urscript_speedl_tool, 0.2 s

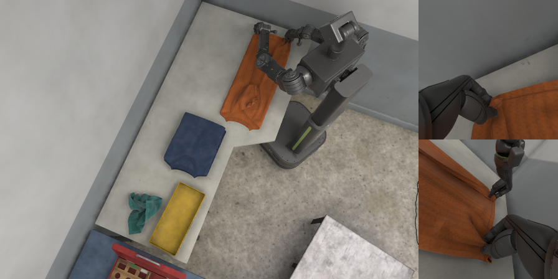R 467 2009 1264, 0 100 0, -81 0 59, 2, tips 12 31 105, 18 45 106, 2 45 105, -10 39 103, -23 40 92. L 289 2009 1333, 0 100 0, 10 0 -99, 1, tips 12 -26 104, 18 -39 105, 4 -39 105, -11 -38 102, -24 -40 92. Base. Camera 2825, -3 96 28, 100 3 0

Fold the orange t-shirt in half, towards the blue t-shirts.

speedl(in_tool([0.000, -0.004, -0.004, 0.00, 0.00, 0.00]), a=5) # right
rq_move(255) # right
set_thumb([0.000, 0.000, 0.000]) # right
set_index([0.000, 0.000, 0.000]) # right
set_middle([0.000, 0.000, 0.000]) # right
set_ring([0.000, 0.000, 0.000]) # right
set_little([0.000, 0.000, 0.000]) # right
speedl(in_tool([0.003, -0.003, 0.003, 0.00, 0.00, 0.00]), a=5) # left
rq_move(255) # left
set_thumb([0.000, 0.000, 0.000]) # left
set_index([0.000, 0.000, 0.000]) # left
set_middle([0.000, 0.000, 0.000]) # left
set_ring([0.000, 0.000, 0.000]) # left
set_little([0.000, 0.000, 0.000]) # left
set_base([0.000, 0.000, 0.00])
